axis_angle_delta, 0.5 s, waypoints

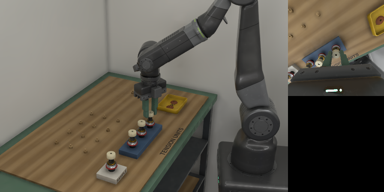R 426 -69 90, 0 0 -100, -70 -71 0, 26. Camera 285 1140 780, 12 -88 -46, -99 -14 0

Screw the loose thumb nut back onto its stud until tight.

position: 0.0 0.0 0.1; rotation: 0.00 0.00 -1.00 61.6; gripper: 1.3
